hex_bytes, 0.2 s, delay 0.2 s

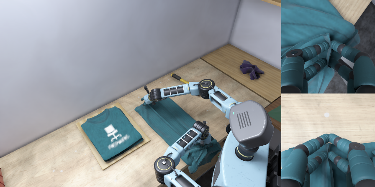R -17 1131 1060, -33 79 51, 83 -1 55, 0, tips 19 -3 131, 19 6 133, -19 6 130, -19 -7 130. L 332 1127 694, 30 93 19, 92 -23 -33, 0, tips 20 10 129, 19 -5 127, -19 -9 128, -19 7 128. Base. Camera 2049, -3 71 71, 100 5 0

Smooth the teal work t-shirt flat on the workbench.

800800800800800800FF48008008008008008008008008008008008008018017FE7FA7EB7FDFFF800800800800800800800800800800800800800800800
